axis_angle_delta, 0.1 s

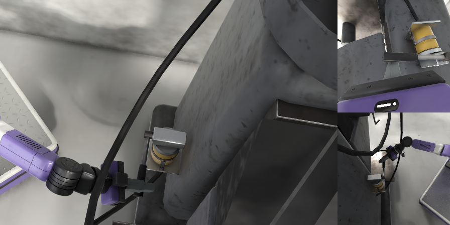R 455 -670 649, 71 -47 -53, 55 84 -1, 0. Camera 162 -897 1990, 32 26 -91, 79 -60 11

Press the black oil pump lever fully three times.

position: 0.2 0.4 4.1; rotation: 0.76 0.43 0.48 1.0
